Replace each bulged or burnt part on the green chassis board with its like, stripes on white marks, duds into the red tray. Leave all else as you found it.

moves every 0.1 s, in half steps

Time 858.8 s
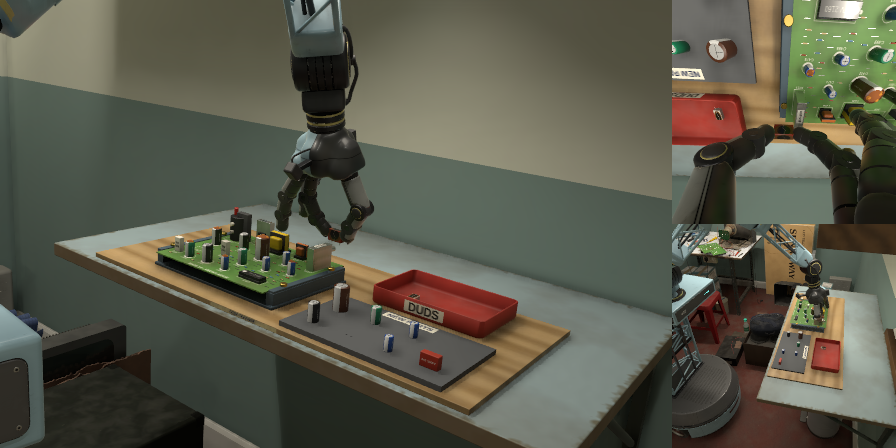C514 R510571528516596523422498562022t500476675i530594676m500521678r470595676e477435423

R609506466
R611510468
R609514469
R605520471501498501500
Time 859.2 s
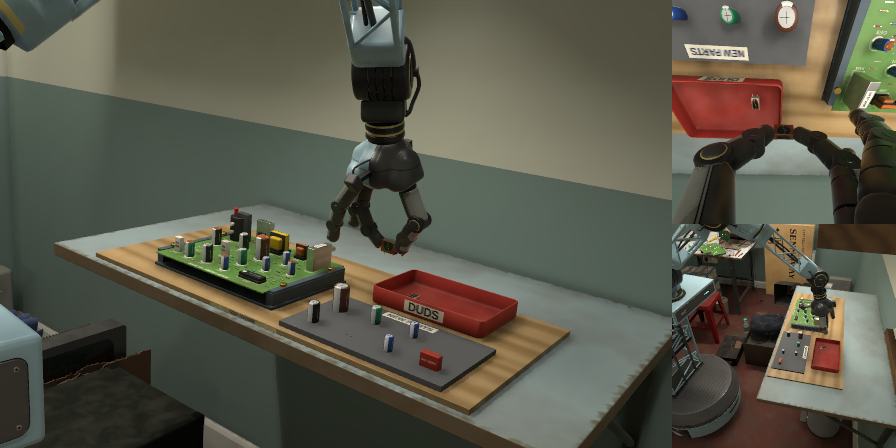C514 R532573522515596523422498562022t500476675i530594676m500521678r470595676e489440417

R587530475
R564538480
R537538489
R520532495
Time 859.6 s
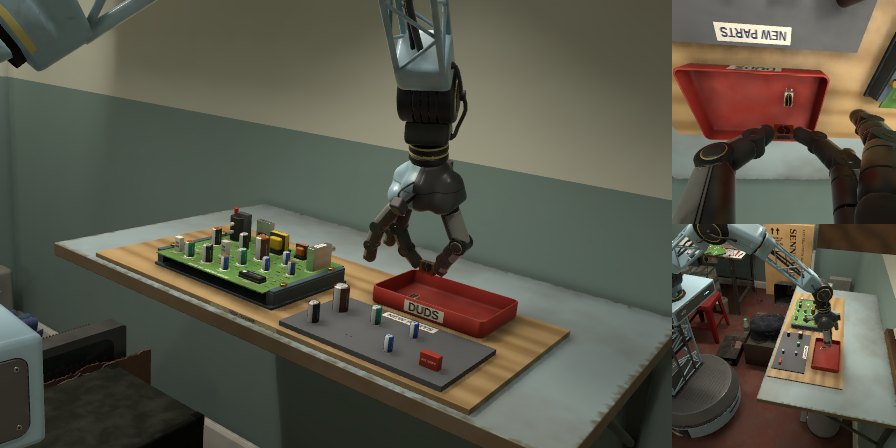C514 R546579518514596523421497561022t500476675i530594676m500521678r470595676e498448414

R507520496
hold
hold
hold
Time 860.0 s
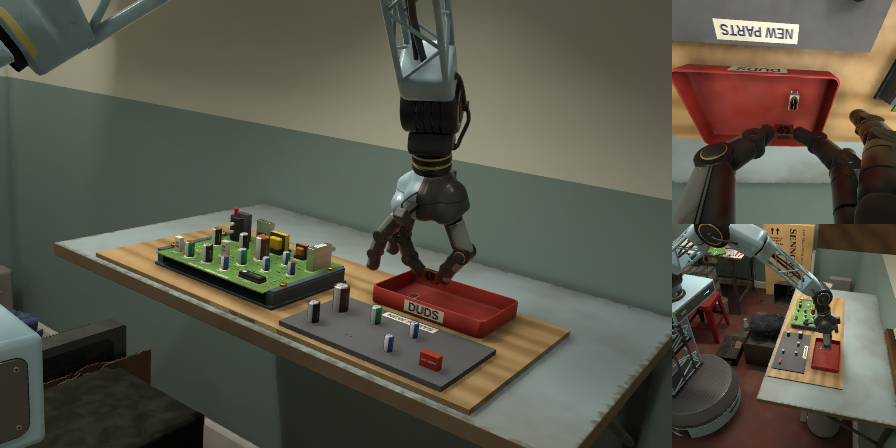C514 R547582517514596523421497561022t500476675i530594676m500521678r470595676e499449415

hold
R500508503
R500518503
R500526503
R500526500t500508498m500487496
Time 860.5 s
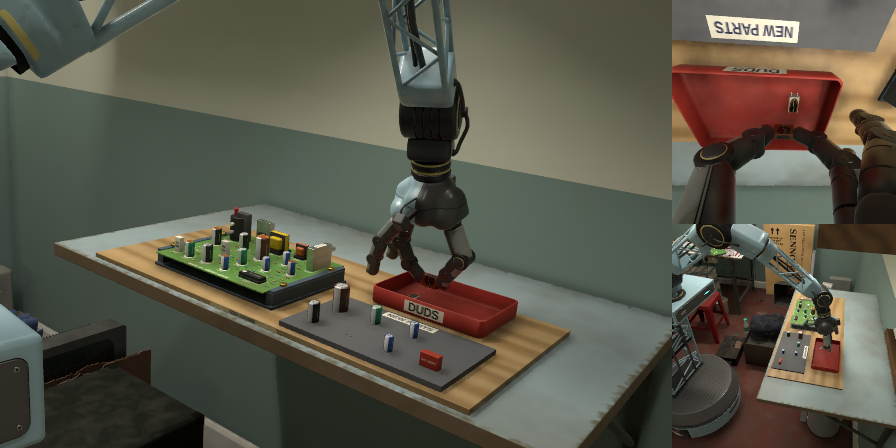C514 R547585518514596523421497562022t500476675i530594676m500521678r470595676e500451416

R499522499t500503499m500496499
R500516500t500499500m500500499
Rm500501500
R500502500t500499500
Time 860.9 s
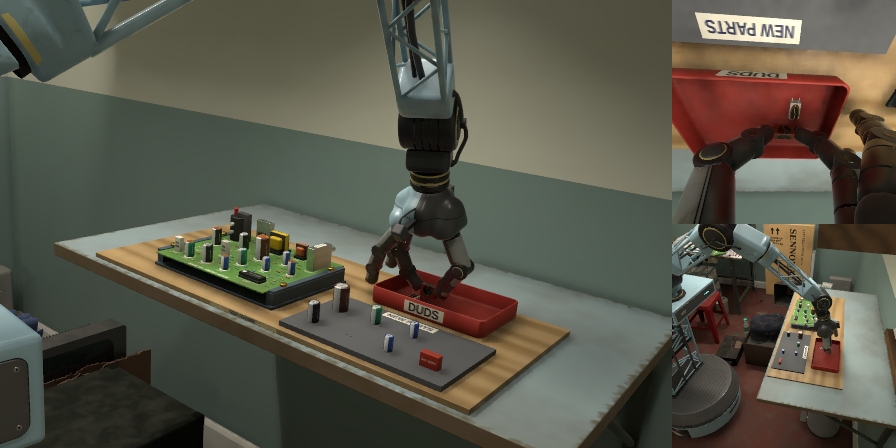C514 R547588518514596523421497562026t500474676i530594676m500523678r470595676e500452417

Rt500499500m500501500
Rt500497500i500502499m500503500r500502499
Rt500495500m500504500
Rt500496500i500507497r500507497
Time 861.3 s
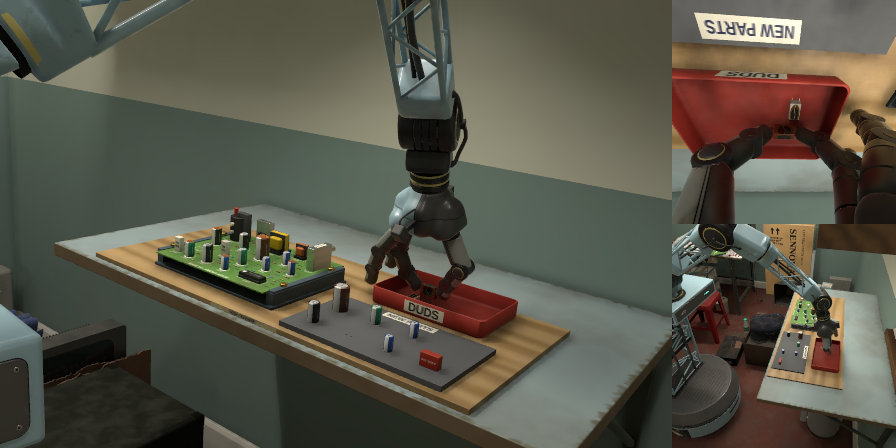C514 R547588518514596523421497561031t500472676i530595676m500526678r470596676e500452417

Rt500498500i500517491r500517491
Ri500520488m500501500r500520488
R499496499i500519488r500516489
R499486493i500512491r500512490
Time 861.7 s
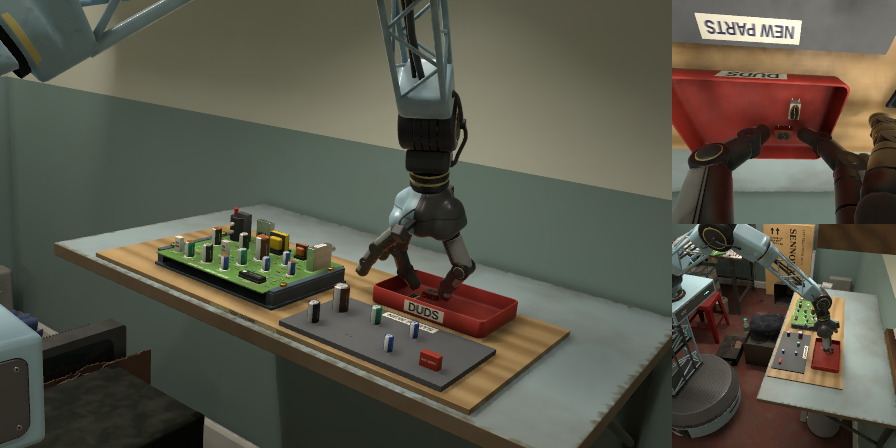C514 R547588518514596523421497561035t500470676i530616664m500528678r470615664e500452417

R497476483i500508494r500508493
R496472462r500506495
R491472439i500503498r500503498
R489476414499502499500r500502499
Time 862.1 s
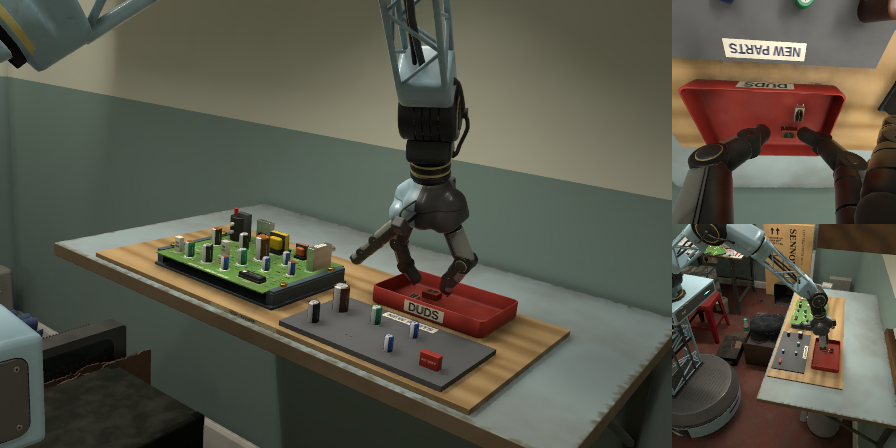C514 R546583511515596524421497562035t500470676i530624658m500528678r470624657e499446411

R483480396
R484486388
R484490385499500499500
R484492385
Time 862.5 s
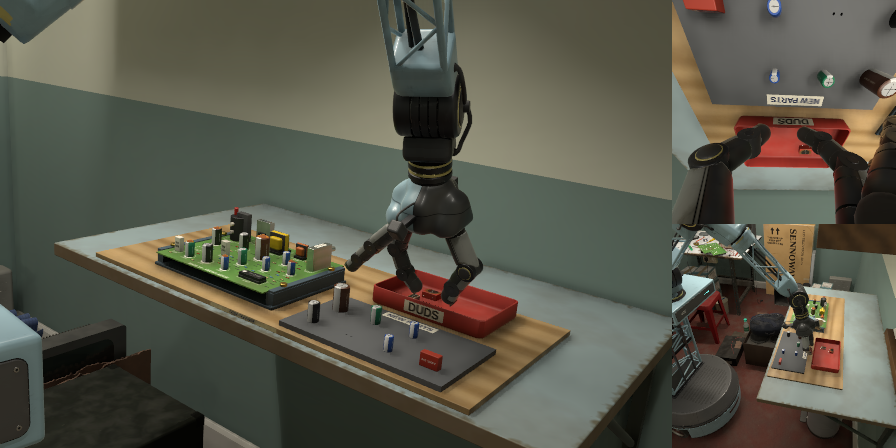C514 R543580489516596523422498562035t500470676i530624657m500528678r470625657e494434399

R482494387497500500500
R484496385
R485500389497502500500
R486504405
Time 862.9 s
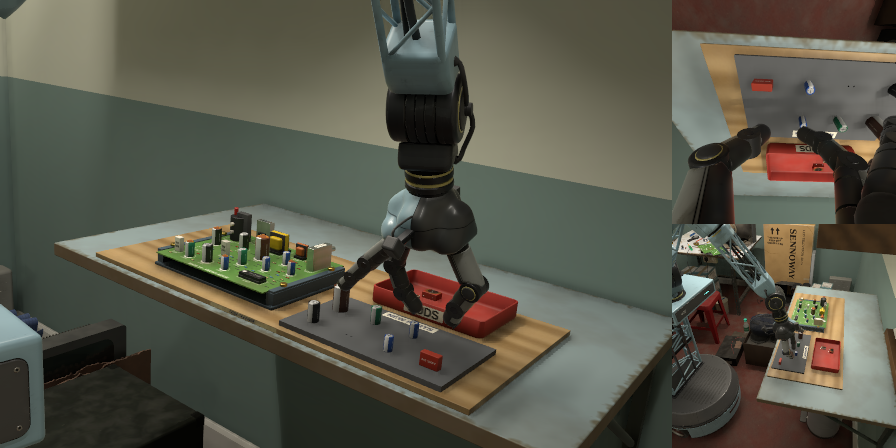C514 R540580466517596522422499562035t500470676i530624657m500528678r470625657e490425387

R489506425
R492514449
R496514467
R497512486
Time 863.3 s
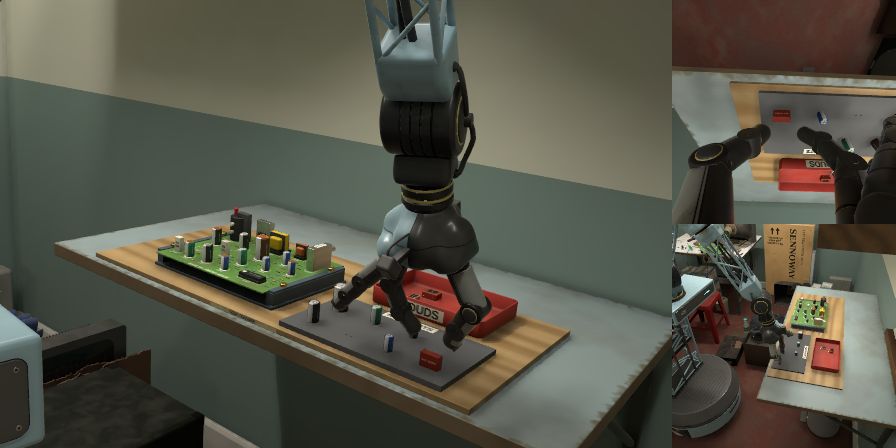C514 R539582454517596522422500563035t500470676i530624657m500528678r470625657e488423382

R500504494
hold
hold
R500502500
R501510499499500499500
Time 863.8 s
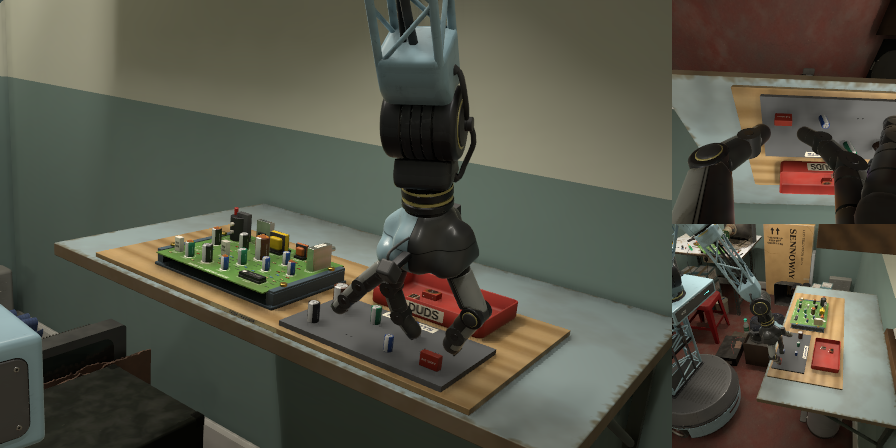C514 R539582454517596522422500563035t500470676i530624657m500528678r470625657e489423382

R501520499
R500526500
R500528500t500501500m500497500
R500522500t500505500m500494500
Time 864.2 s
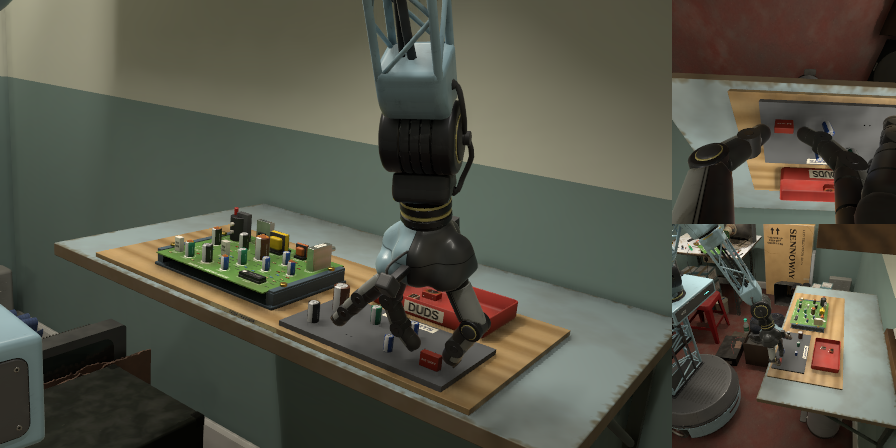C514 R539587453518596521422501563034t500470676i530624657m500528678r470625657e490425385

R500516500t500508500
Rt500506500m500494499
Rt500501500m500498499
Rt500502499i500499501m500492498r500499501
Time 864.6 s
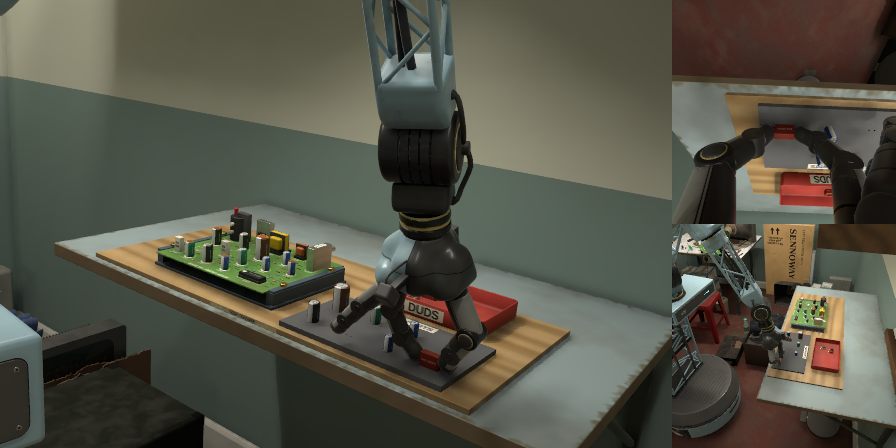C514 R539589453518596521422501563025t500475676i530624657m500523678r470625657e491426387

Rt500507497i500494505m500486495r500495504
Rt500511496i500493506m500481493r500491507
Ri500492506r500492506
Ri500492506r500492506
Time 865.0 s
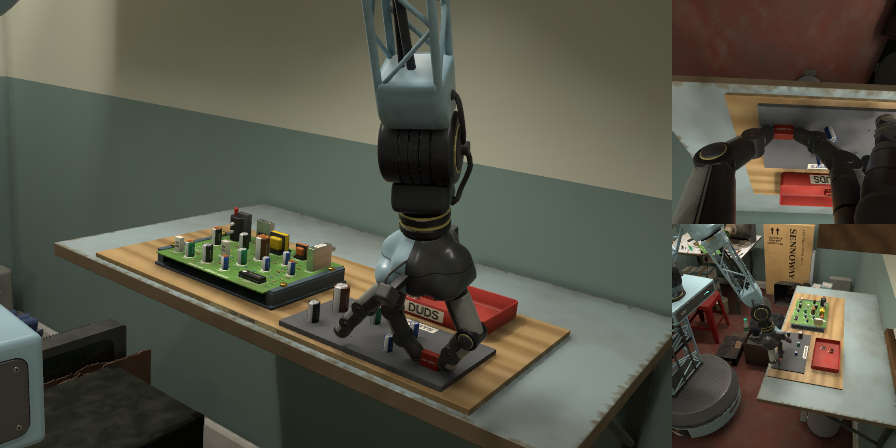C514 R539589454518596521422501563022t500475675i530618663m500521678r470617663e491426387

R500494500i500492506r500492505
R500486500i500492505r500492505
R493474507i500492505r500492505
R480466519i500492505r500492505
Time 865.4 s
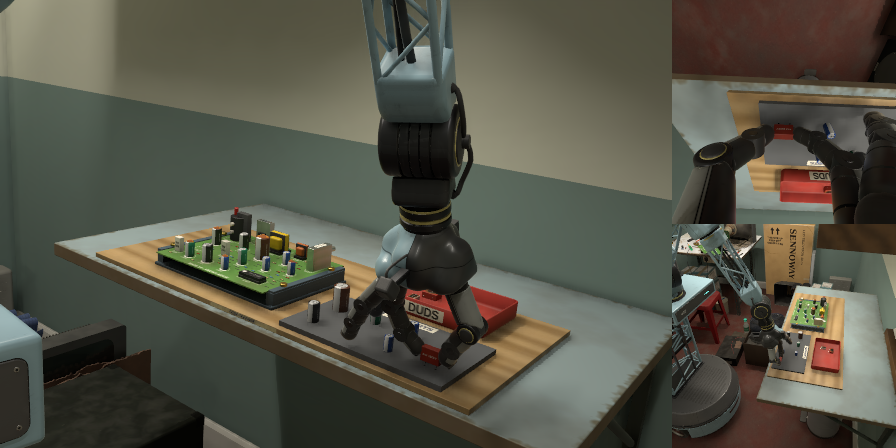C514 R539586454518596521422501563022t500475675i530607670m500521678r470607669e489425386

R463464539t500511497i500492505r500492505
R445468558i500493504r500491504
R432476571
R425482578r500495502
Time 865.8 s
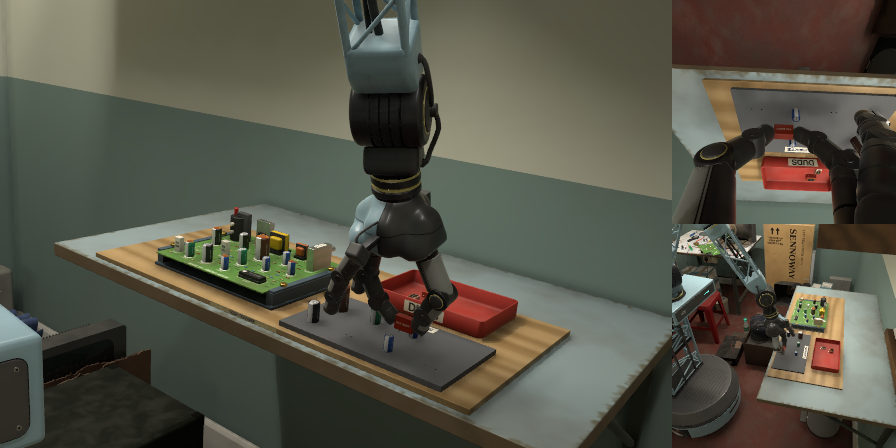C514 R529580464518596521422501563022t500475675i530599675m500521678r470597675e481421391

R421486579
R419490581
R421492582
R421492582
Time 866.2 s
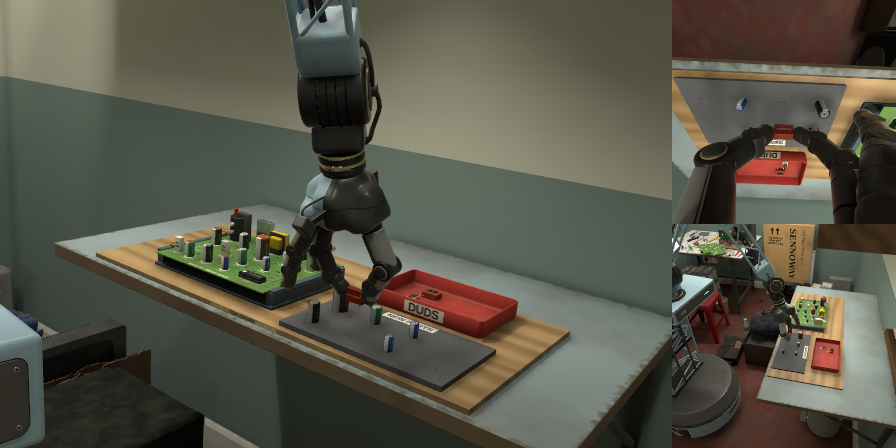C514 R512578480518596521422501563022t500475676i530599675m500521678r470595676e471419402

R422492581
R421490582
R421490582e464508546
R421492582
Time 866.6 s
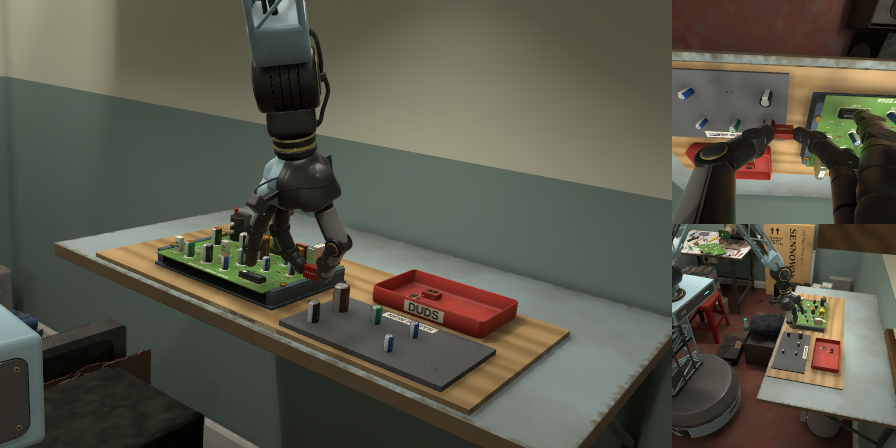C514 R496576497518596521422501563022t500475676i530599675m500521678r470595676e463420412

R422492581
R422492581
R421490582
R421492582
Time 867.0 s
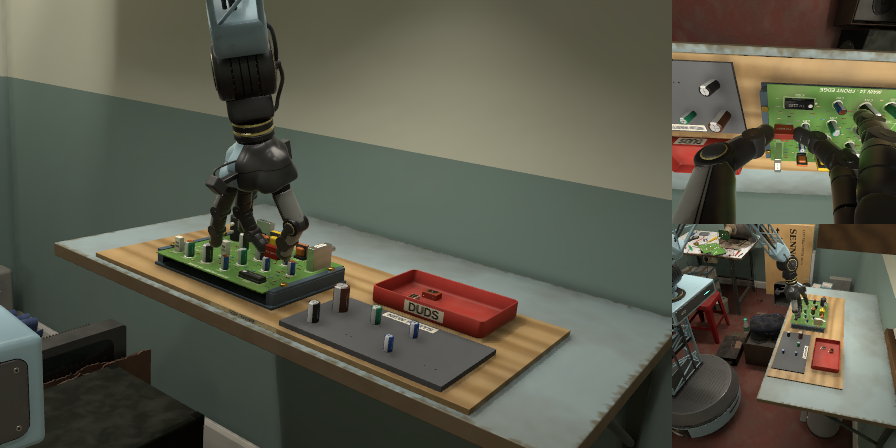C514 R480574513518596521422501563022t500475676i530599675m500521678r470595676e455422422

R421492582
R421492582
R421492582
R419494581
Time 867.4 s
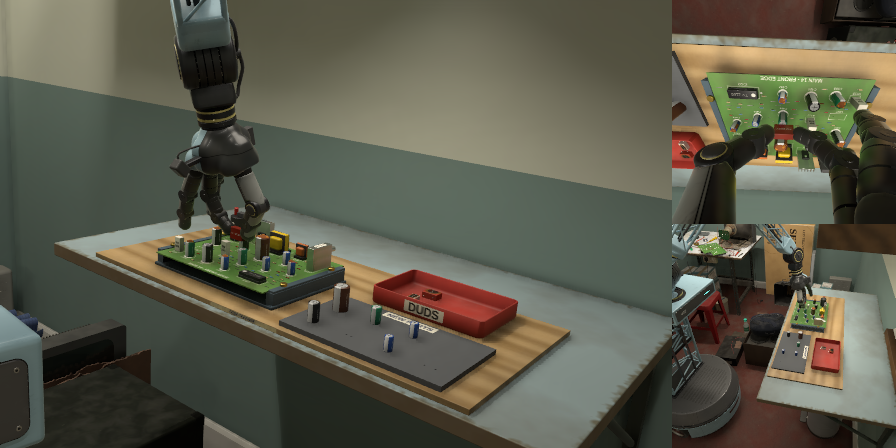C514 R463573529518596521422501563022t500475676i530599675m500521678r470595676e448426431

R425496575
R437498564
R453500549
R467504535
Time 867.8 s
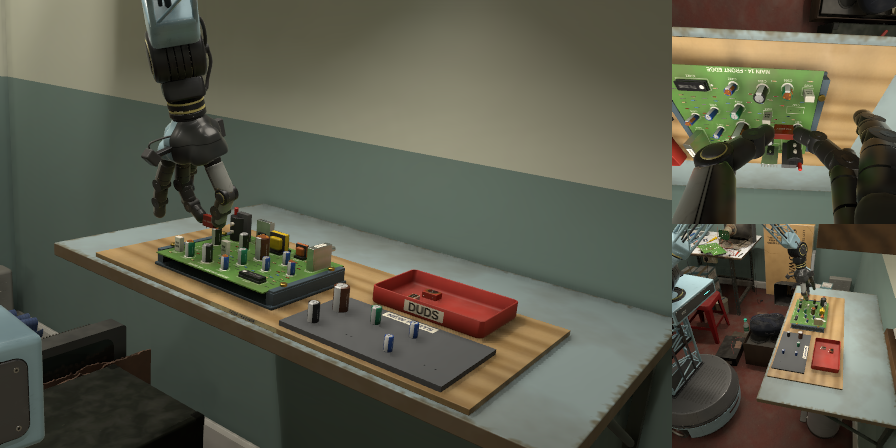C514 R450572542518596521422501563022t500475676i530599675m500521678r470595676e442432440

R481504521
R491504508
hold
R501500499
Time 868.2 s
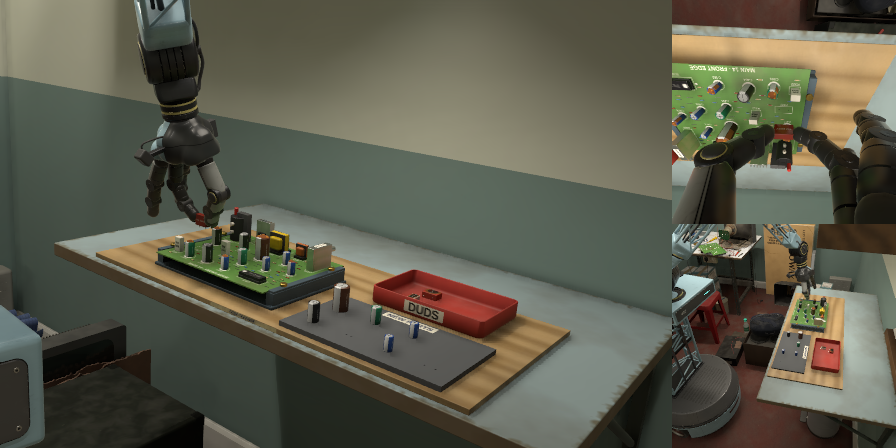C514 R447573545518596521422500563022t500475676i530599675m500521678r470595676e441433442

hold
hold
hold
R500508500
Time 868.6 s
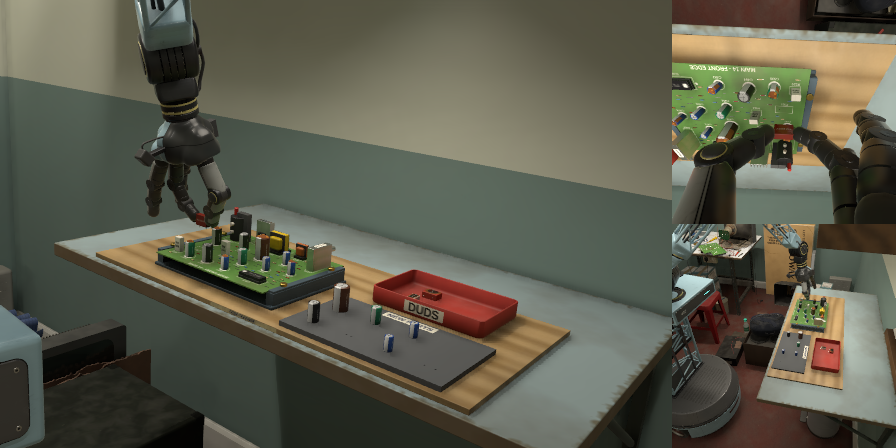C514 R448573545518596521422500563022t500475676i530599675m500521678r470595676e441433441

R500516497
R500526497
R500530497
R501530499
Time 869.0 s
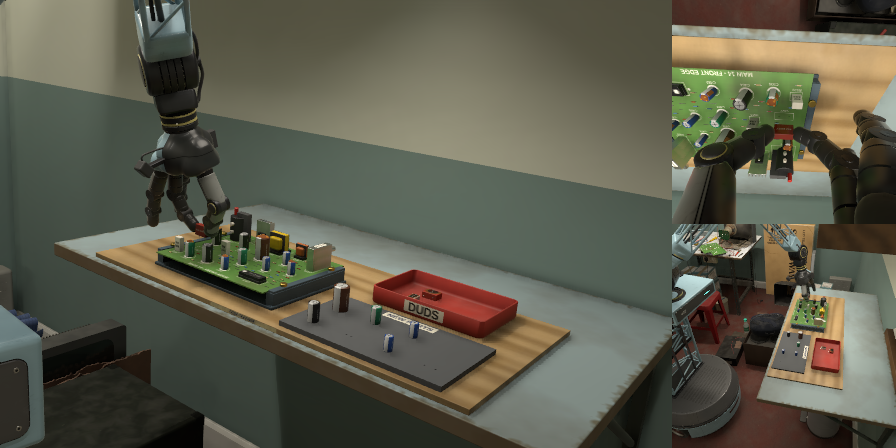C514 R447579545517596521422500563022t500475676i530599675m500521678r470595676e441435443

R500526500
R500518500
R499512499
R500508500
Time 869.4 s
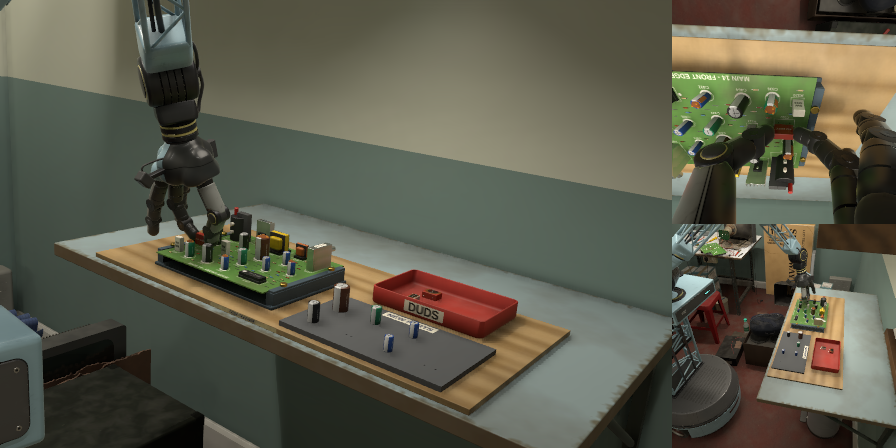C514 R448582545517596521422500563022t500475676i530599675m500521678r470595676e440437445

R500506500
R500506500
R499506499t500511496i500499500m500483494
hold
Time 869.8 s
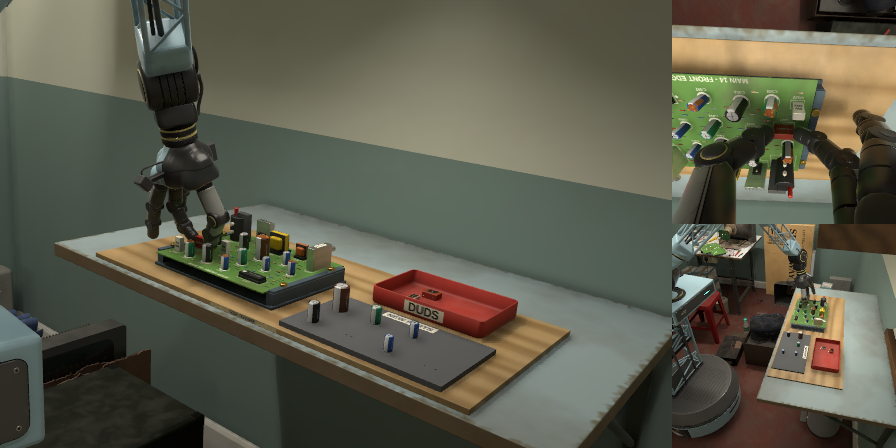C514 R447584545517596521422500563022t500476675i530598675m500521678r470595676e440438446

Ri500498500
Ri500497501
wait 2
R501504499t500517493i500501499m500474489r500502499
R501510499t500522491m500467485
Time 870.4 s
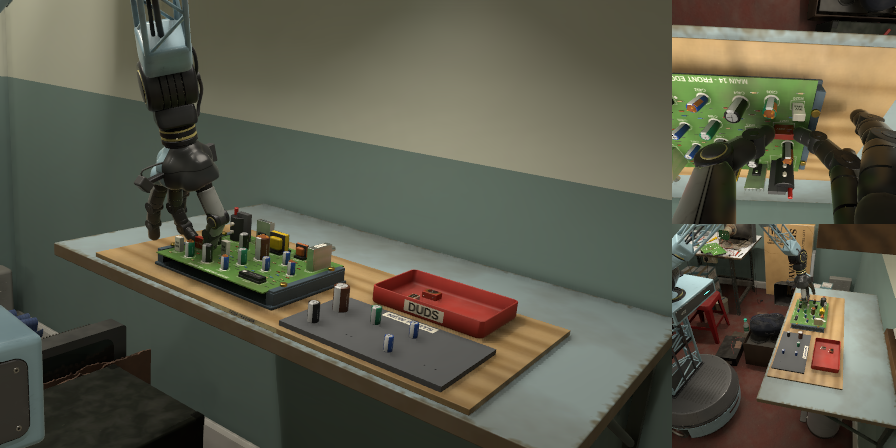C514 R447584545518596521422500563022t500476675i530595676m500521678r470595676e440438446

R500514500t500522490i500501500m500466484r500501500
R500518500t500522491i500500501m500465484r500499501
Ri500499501
hold
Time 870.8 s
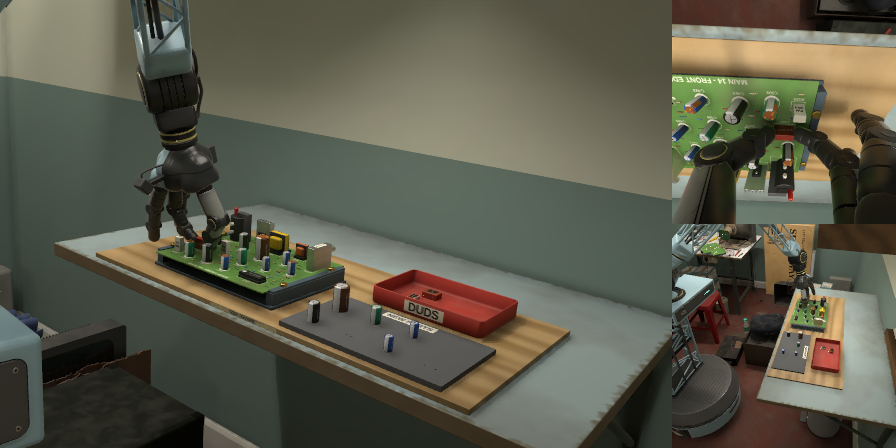C514 R448584545518596522422500563021t500477674i530595676m500521677r470595676e440438447

hold
R500510500
R500504500
R500500500
R500498500
R500496500
hold
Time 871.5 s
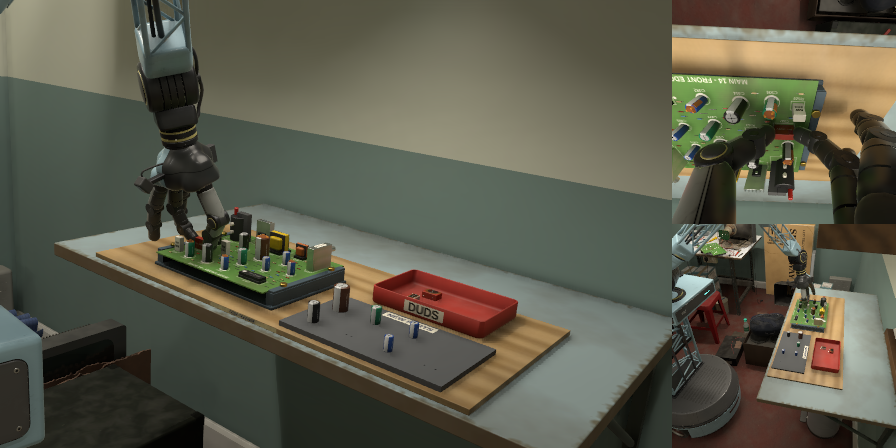C514 R447584545517596521422500563021t500477675i530595676m500521678r470595676e440438446

R500498500499500499500
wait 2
Rt500511496m500481493
R501500499t500501500m500500501
Rt500499500m500501500
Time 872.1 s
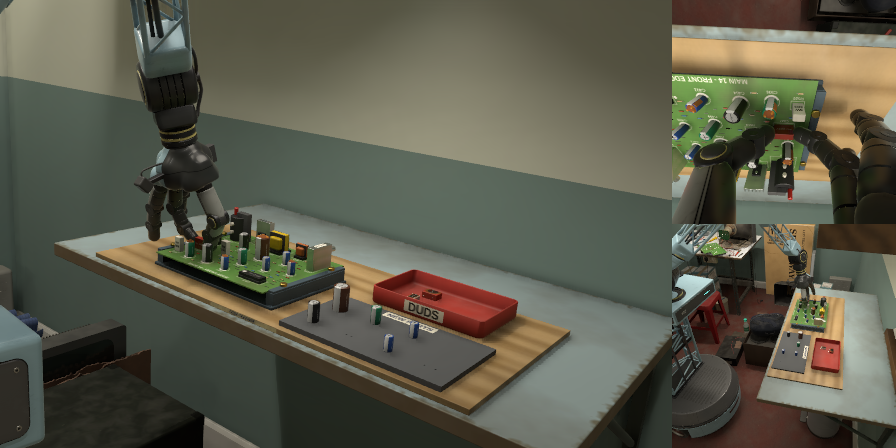C514 R447584545518596521422501563023t500475675i530595676m500522678r470595676e440438447

R501502499
Rt500500499m500500499
Rt500499500
Rt500497500m500502500
R500500500m500502500
hold
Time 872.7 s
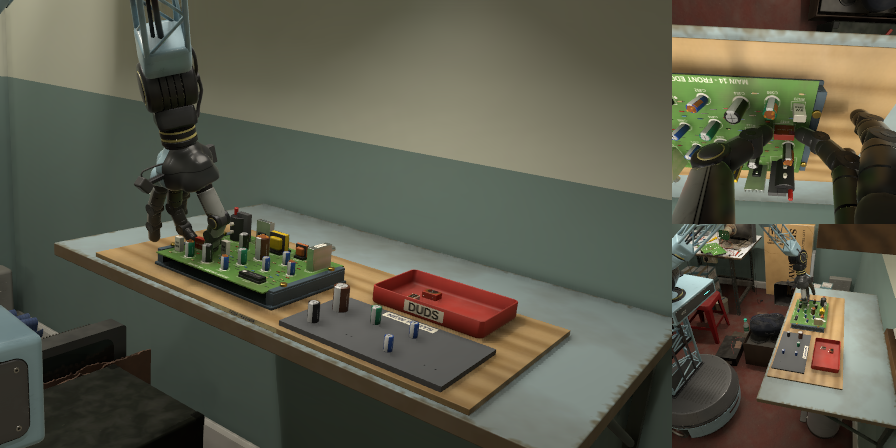C514 R448584545518596521422501563029t500473675i530595676m500525678r470595676e440438447

R500492500t500501500
R500480500t500501500i500513493m500501500r500513493
R504462504501496501500t500502501i500530481m500498500r500530480
R508448514501492501500t500501500i500526483m500495499r500526483
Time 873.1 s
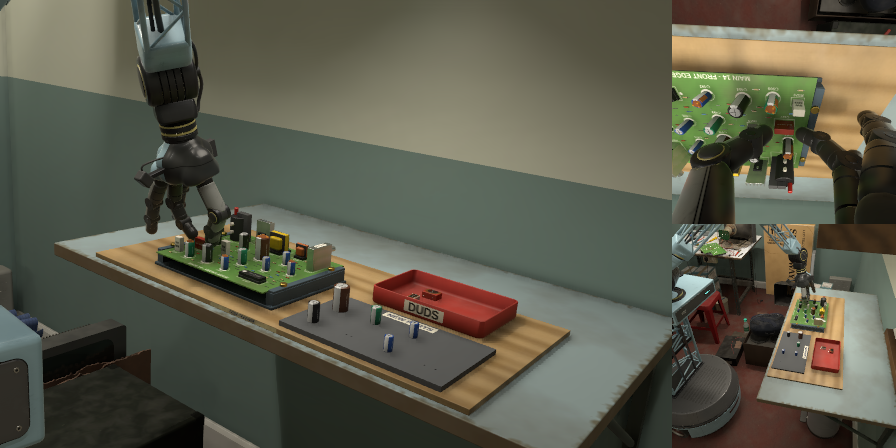C514 R448581545518596521421501562029t500473675i530609669m500526678r470608669e440436445

R517442526503486503500t500509498i500510493m500484495r500511492
R523446539501480504500t500501500i500505496m500498500r500505496
R525454540501478504500m500504502r500503497
R521466533501482504500
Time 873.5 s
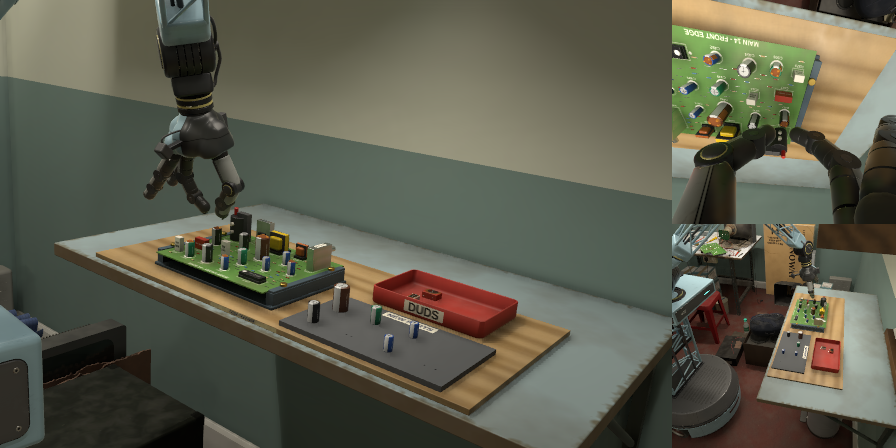C514 R452570552513596524414499552020t500476675i530622659m500520677r470623658e448435441

R511480520503488503500i500503497m500504501
hold
R503498503i500503497
hold
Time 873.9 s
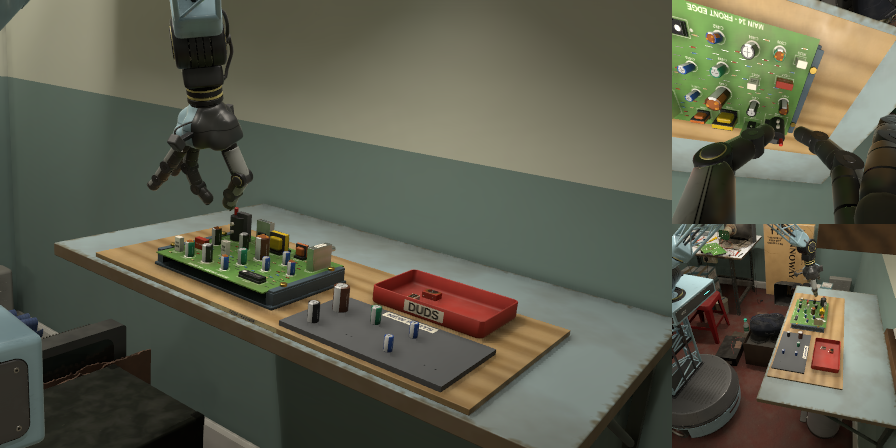C514 R453567554510596526412497547025t500475675i530622659m500524678r470625657e452436441

hold
R500512500
R500528500
R500546500
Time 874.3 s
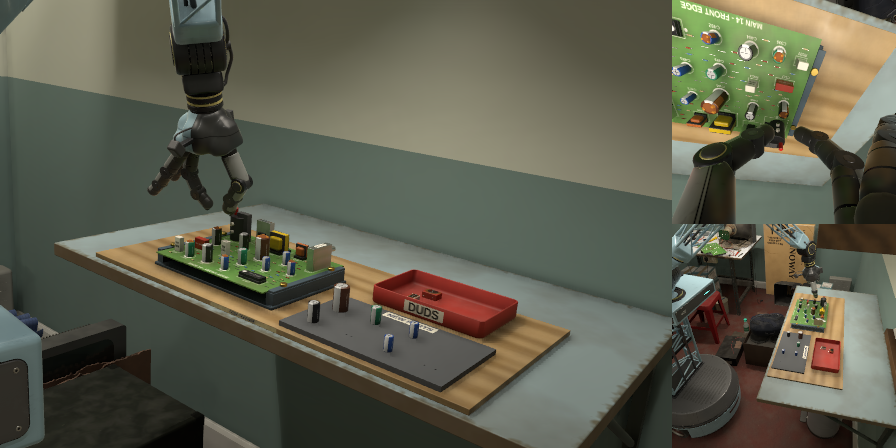C514 R453571554510596526412497547025t500475675i530622659m500524678r470625657e452437442

R500552500
R499550499
R499542499t500501500i500503497m500498500
R499528499t500504500m500495500
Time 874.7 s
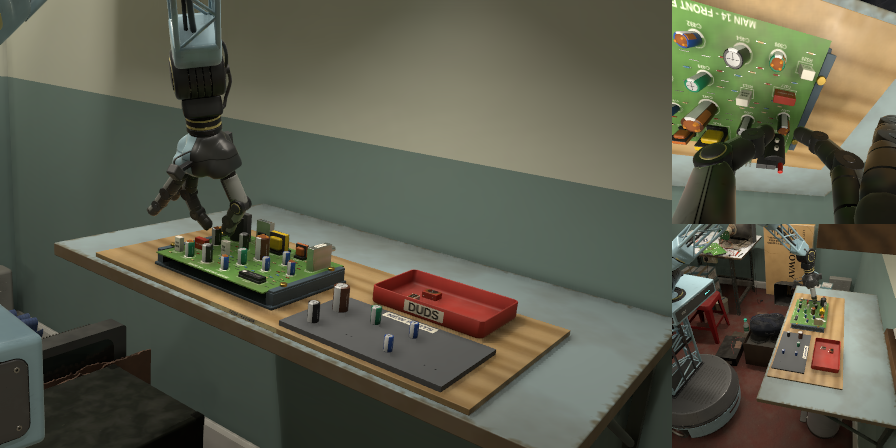C514 R453580554510596526412497547024t500475675i530622660m500523678r470625657e452442446

R501518499m500495500
R500508500t500504501i500503497m500495500
Rt500504501m500495500
Rt500505500m500495500
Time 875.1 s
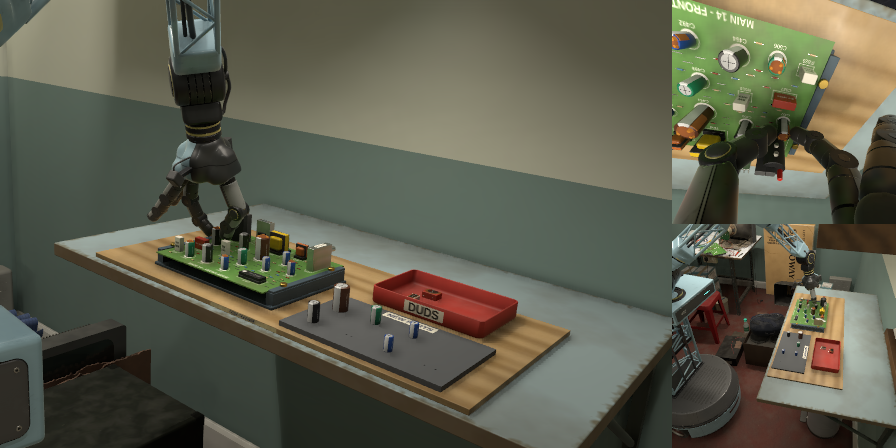C514 R453582555511596526412497547015t500479677i530621660m500517679r470625657e451443447

Rt500505498m500493497r500499501
R501496499t500514494i500500499m500479490r500495504
R500492500t500522489i500497503m500467482r500493506
R500488500t500524488i500494505m500464480r500492506
R500490500t500524489i500494505m500463480r500492506
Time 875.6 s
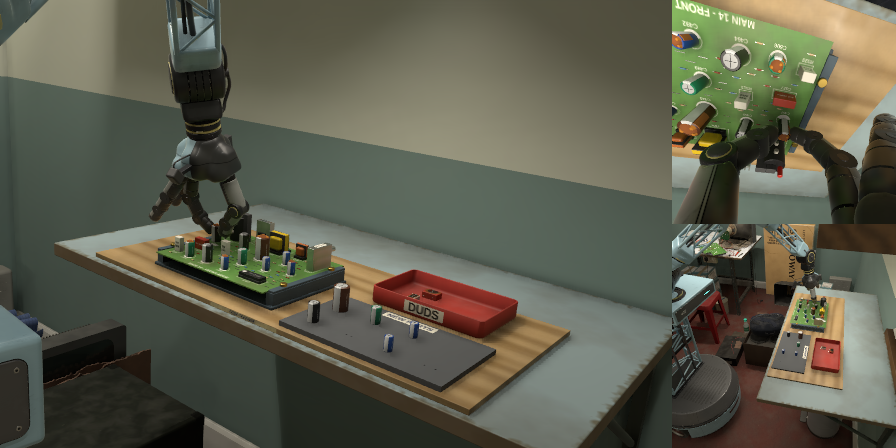C514 R453580554511596526412497547011t500482675i530617664m500516678r470618662e451442446

Ri500493505r500492506
Ri500494504r500492505
Ri500496503r500492505
Ri500495503r500492505
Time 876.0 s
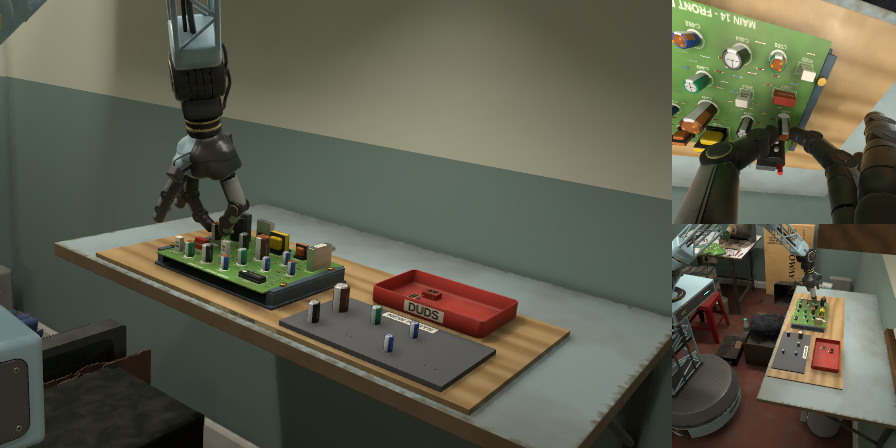C514 R453580555511596526412497547011t500482675i530609669m500516678r470608669e451442446

Ri500496502r500492505
R501492499t500520492i500498501m500468484r500492504
R501480499t500517493i500497502m500472487r500491504
R510462493t500515494i500495502m500475488
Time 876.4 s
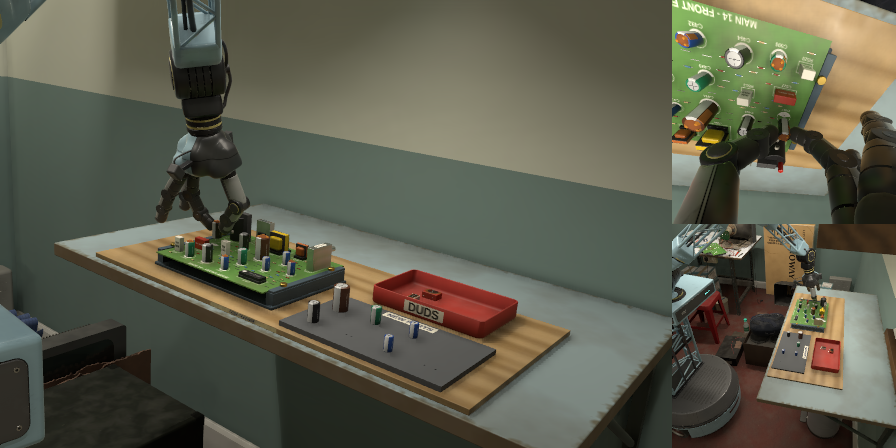C514 R453578554511596526412497547011t500481675i530605672m500516678r470598674e451441445

R523450486t500514495i500497502m500477490r500496502
R547448474500500503500t500513495i500498501m500478491
R573456460t500512495i500497501m500479491
R594468451501500504500i500499500m500480491
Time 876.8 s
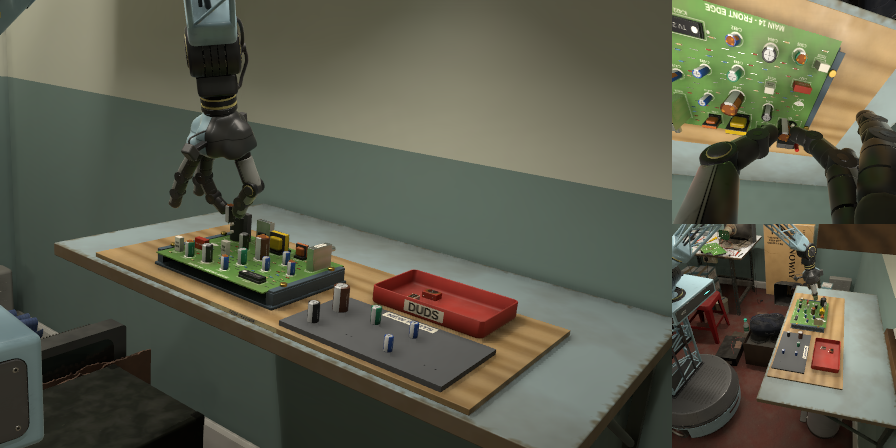C514 R462569550510596526412496547011t500481675i530600674m500516678r470594676e456435438

R600482445t500512496i500498501m500481492
R603494442501498504500t500511496i500496501e569492445
R603500442i500496501e570496446
R604504441501500504500i500497501
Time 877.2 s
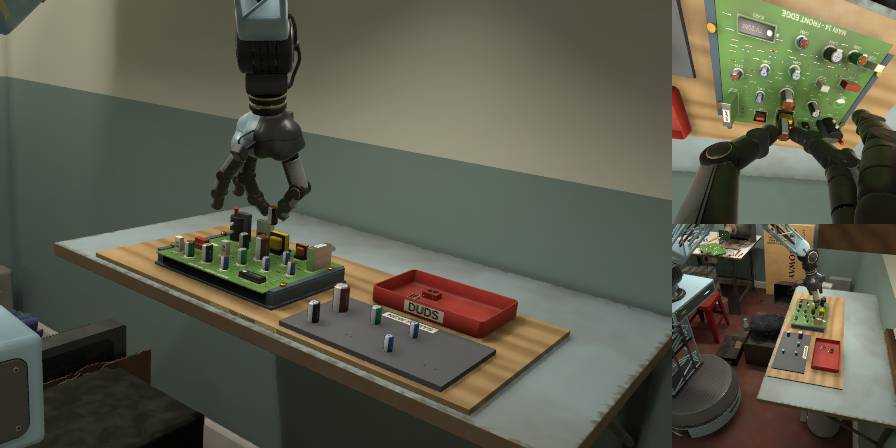C514 R482567539507596527411494546012t500481676i530596676m500516678r470594676e469433426

R601504444i500499501m500482492
R600504445501500504500
R601504444
R603502442503498503500
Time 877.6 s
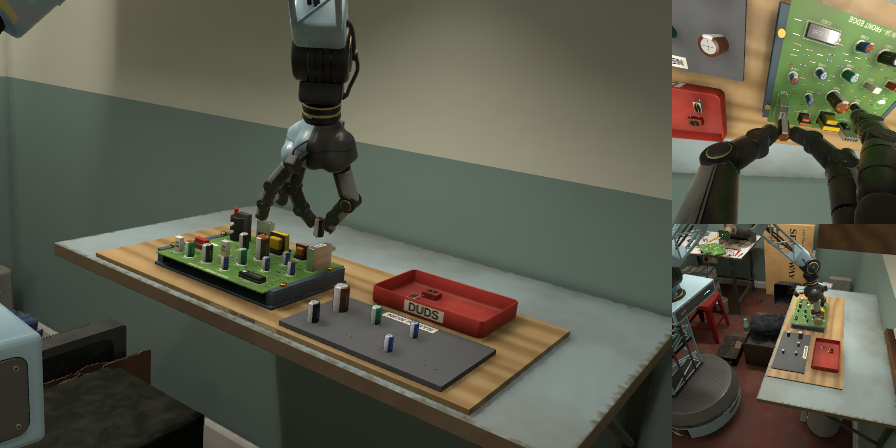C514 R503567528505596528412491546012t500481676i530595676m500516678r470594676e482434416

R603502442503498503500
R601504444
R601506444501500504500
R600510445
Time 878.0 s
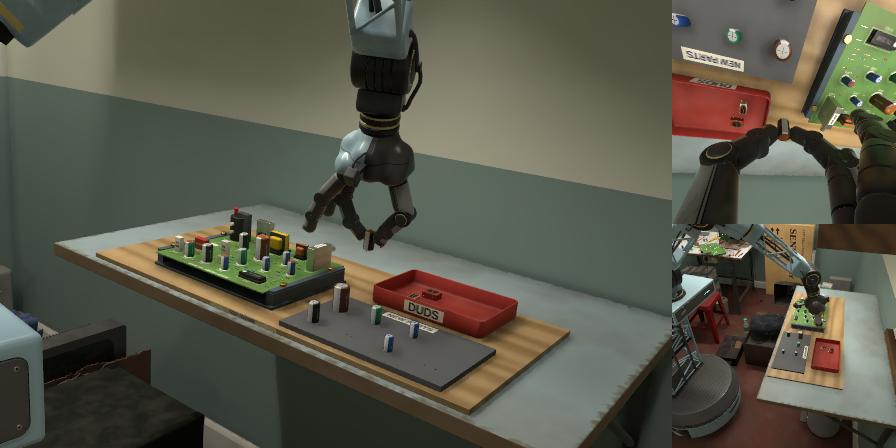C514 R523568517503596529411489545012t500481676i530595676m500516678r470594676e494437405

R603516442503500503500
R590526449
R571534459501500501500
R547536474
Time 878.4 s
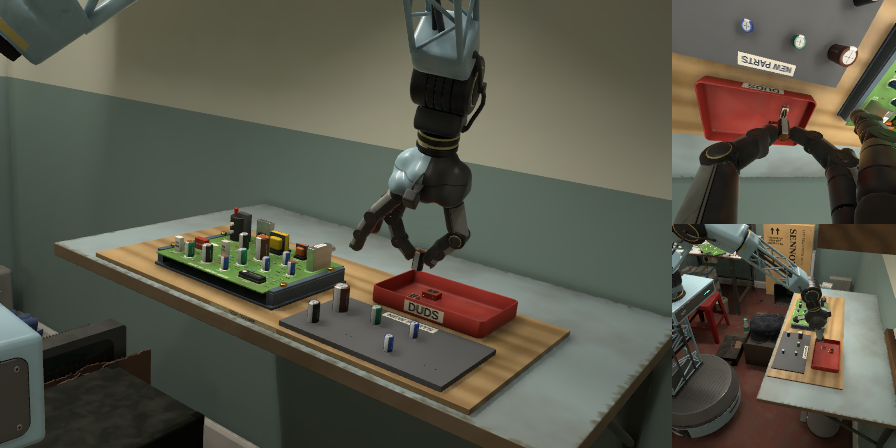C514 R542573507501595530411487545012t500481676i530595676m500516678r470594676e505443396

R526536486
R511526495500500500500
hold
hold
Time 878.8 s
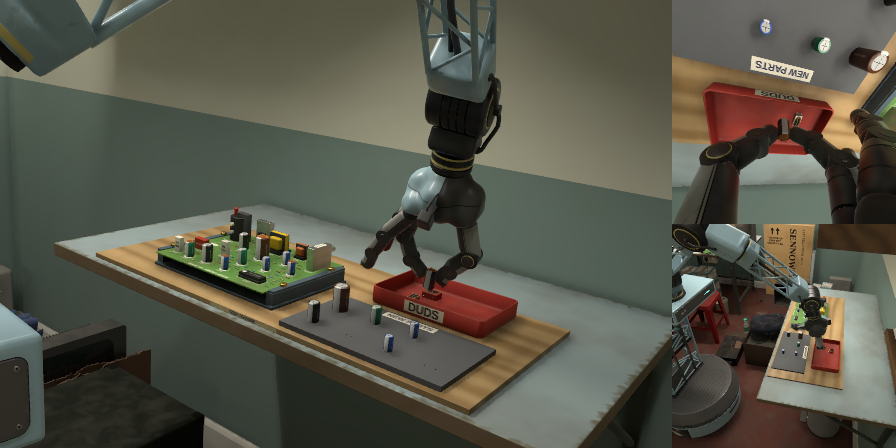C514 R545578505501595530411487544012t500481676i530595676m500516678r470594676e508447396

hold
hold
R501512499
R503522497
